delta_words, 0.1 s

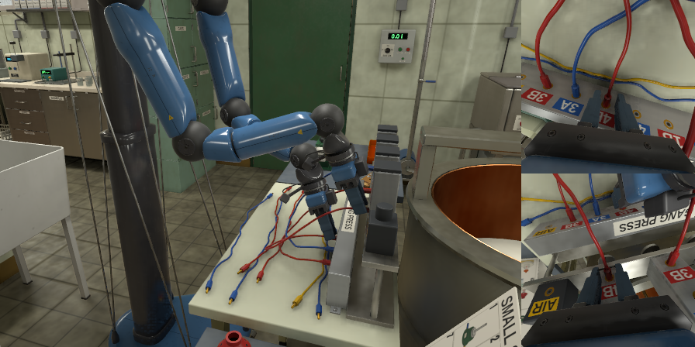R 239 398 795, 41 91 -5, 30 -9 95, 27. L 191 529 883, 33 90 -27, 30 18 94, 27. Base. Camera 584, 0 37 93, 100 0 0

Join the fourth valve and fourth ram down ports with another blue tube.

R left 3 up 4 tipaway 0 L left 4 up 6 away 1 tipaway 0 B500500500
